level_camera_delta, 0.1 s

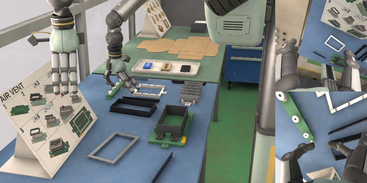R -109 621 1549, 0 100 -1, 83 -1 -56, 31, tips 0 -25 129, 23 103 129, 0 23 130, -23 102 129. L -201 354 956, 0 100 -1, -6 1 100, 126, tips 0 76 145, 23 -74 147, 0 -74 147, -23 -74 147. Base. Camera 679, -1 38 92, 100 2 0

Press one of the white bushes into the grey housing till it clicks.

R482506522500503501499t500501500i500499500m500500500r500500500 L500500500 B500500500
